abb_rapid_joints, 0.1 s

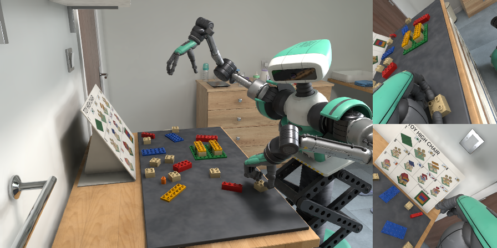R joints 142 54 -76 87 -92 102 -148, 540 -278 312, 0 -1 -100, 100 0 0, 96, tips 15 -12 123, 21 106 124, 4 106 125, -13 107 122, -28 104 102. L joints 100 78 -73 107 121 -78 -53, 478 263 27, 0 0 -100, -14 99 0, 12, tips 18 -28 106, 17 -66 107, 6 -44 74, -10 -40 66, -22 -40 59. Torso joints 121. Base. Camera 979 949 513, -33 -89 -32, -94 35 -1
T_ROB_R: MoveAbsJ [142.3,54.0,-76.0,87.1,-91.9,102.4,-147.7], vmax, fine, tool0;
T_ROB_R: g_MoveTo 96.0;
T_ROB_R: Set_thumb [15.0,-12.0,123.1];
T_ROB_R: Set_index [21.1,105.6,124.2];
T_ROB_R: Set_middle [4.0,106.3,125.3];
T_ROB_R: Set_ring [-12.5,106.7,121.6];
T_ROB_R: Set_little [-28.1,104.4,102.2];
T_ROB_L: MoveAbsJ [100.4,77.9,-72.5,107.4,121.1,-77.9,-53.0], vmax, fine, tool0;
T_ROB_L: g_MoveTo 11.7;
T_ROB_L: Set_thumb [17.9,-27.9,106.1];
T_ROB_L: Set_index [17.4,-65.6,107.5];
T_ROB_L: Set_middle [6.2,-43.6,73.7];
T_ROB_L: Set_ring [-9.7,-40.0,65.8];
T_ROB_L: Set_little [-21.6,-39.5,59.1];
Set_torso [121.4];
Set_base [0.0,0.0,0.0];

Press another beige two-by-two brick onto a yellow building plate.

T_ROB_R: MoveAbsJ [142.3,54.0,-76.0,87.1,-92.0,102.4,-147.7], vmax, fine, tool0;
T_ROB_R: Set_thumb [14.9,-12.0,123.1];
T_ROB_L: MoveAbsJ [100.3,77.9,-72.5,107.4,121.0,-77.9,-53.0], vmax, fine, tool0;
T_ROB_L: g_MoveTo 11.3;
T_ROB_L: Set_thumb [17.3,-29.3,106.2];
T_ROB_L: Set_index [17.5,-64.9,107.4];
T_ROB_L: Set_middle [6.1,-43.7,74.0];
T_ROB_L: Set_ring [-9.8,-40.1,65.7];
T_ROB_L: Set_little [-21.4,-39.5,59.1];
